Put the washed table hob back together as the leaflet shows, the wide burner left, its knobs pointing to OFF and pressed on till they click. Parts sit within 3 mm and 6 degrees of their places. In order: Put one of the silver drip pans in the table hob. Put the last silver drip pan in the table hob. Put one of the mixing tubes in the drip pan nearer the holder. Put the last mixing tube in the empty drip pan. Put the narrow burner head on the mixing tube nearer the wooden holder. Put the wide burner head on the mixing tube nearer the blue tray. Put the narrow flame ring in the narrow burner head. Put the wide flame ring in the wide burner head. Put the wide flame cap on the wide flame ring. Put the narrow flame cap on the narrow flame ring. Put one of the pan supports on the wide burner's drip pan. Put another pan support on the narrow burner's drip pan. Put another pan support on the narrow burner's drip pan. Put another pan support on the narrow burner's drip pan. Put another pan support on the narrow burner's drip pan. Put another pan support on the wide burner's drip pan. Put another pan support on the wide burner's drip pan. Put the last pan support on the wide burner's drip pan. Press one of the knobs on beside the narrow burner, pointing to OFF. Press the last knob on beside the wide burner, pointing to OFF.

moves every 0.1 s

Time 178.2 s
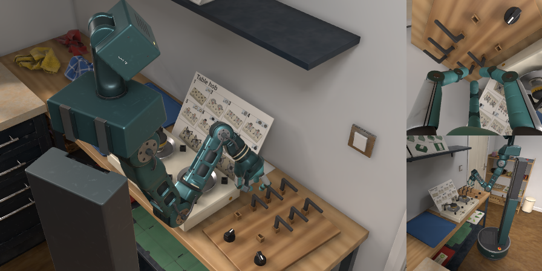C539 R544785544530593522428507569026t500478652i518510651m483510651e479772505

R498500526530536492500t500507497i491495496m509495496
R498501524534533495500t500501500i501501501m499501501
R497501523536531498500t500498501
R497501523537529501500
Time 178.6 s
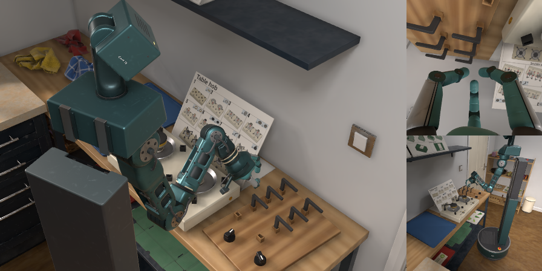C539 R544785555550575544467470589024t500479652i518510652m483510652e475773503

R496501522538527505500t500498501
R495501522538526511500
R494500522537525517500
R493500522534524523500
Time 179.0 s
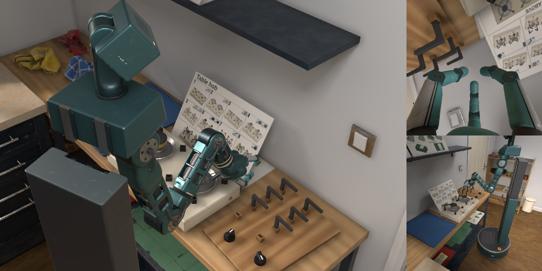C539 R541785564558557558507425566027t500478652i519511653m481511653e472774500

R492500522531523528500
R491499521529522531500
R490499520528522532500
R488499519525522533500
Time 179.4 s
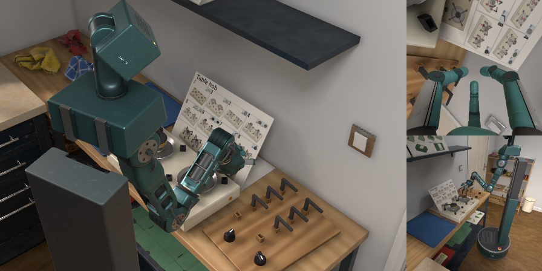C539 R537785573553557563558421523027t500478652i519511653m481511653e476773501

R487499519522522535500
R486498518515523537500
R486498518508524539500
R486498517502526540500
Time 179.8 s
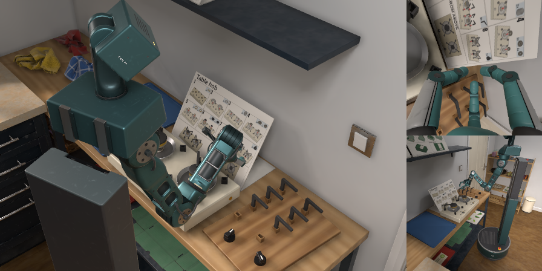C539 R530785580540572557591461485027t500478652i519511653m481511653e481771505

R485498516498528539500
R483498515494530536500
R482499514491531534500
R480499513489534531500
